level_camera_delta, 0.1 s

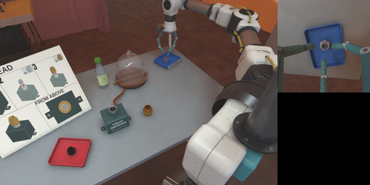R 158 605 961, 0 100 0, -4 0 100, 45, tips 0 -29 199, 25 15 199, -25 14 199. Base. Camera 688, -3 71 70, 100 4 0

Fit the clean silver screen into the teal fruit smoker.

R502508503501503500499t500500500i500500500m500500500
